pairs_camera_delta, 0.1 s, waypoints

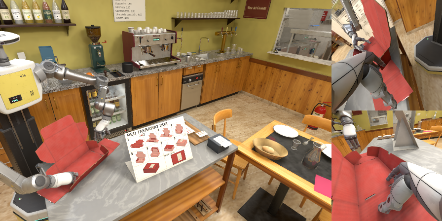R -573 394 1117, -26 37 89, 94 -9 31, 50, tips 11 3 134, 17 93 136, 7 47 79, -11 44 70. L -465 200 1389, 2 83 56, 52 -49 70, 74, tips 9 11 133, 17 -112 134, 7 -47 80, -11 -44 71. Base. Camera 1723, 3 -87 -49

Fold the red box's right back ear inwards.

R: position x=-2 y=+6 z=+4 rotation rx=-0.4 ry=-0.1 rz=-0.7 grip=+1 thumb thumb_x=+0 thumb_y=+2 thumb_z=+0 index index_x=-1 index_y=+4 index_z=+0 middle middle_x=+0 middle_y=+0 middle_z=+0 ring ring_x=+0 ring_y=+0 ring_z=+0 | L: position x=-1 y=+14 z=-30 rotation rx=+0.0 ry=+1.9 rz=+1.2 grip=-1 thumb thumb_x=+0 thumb_y=-1 thumb_z=+0 index index_x=+0 index_y=+0 index_z=+0 middle middle_x=+0 middle_y=+1 middle_z=+0 ring ring_x=+0 ring_y=+0 ring_z=+0 | base forward=+0 left=+0 turn_left=+0.0
